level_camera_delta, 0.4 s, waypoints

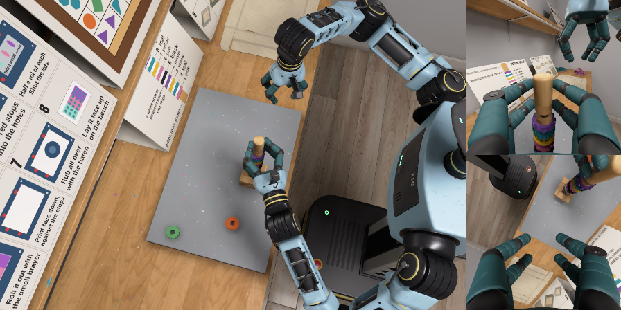R 145 928 561, 1 100 0, -97 1 -25, 37, tips 19 -26 131, 19 26 131, -19 26 131, -19 -26 131. L 82 974 419, -25 0 97, 97 2 25, 24, tips 19 19 130, 19 -21 130, -19 -19 130, -19 20 130. Base. Camera 1264, 1 93 38, 100 -1 0

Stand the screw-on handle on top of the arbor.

R500500500500500500499t500500500i500500500m500500500r500500500 L500506500500500500485t500486495i500521492m500520492r500480492 B500500500
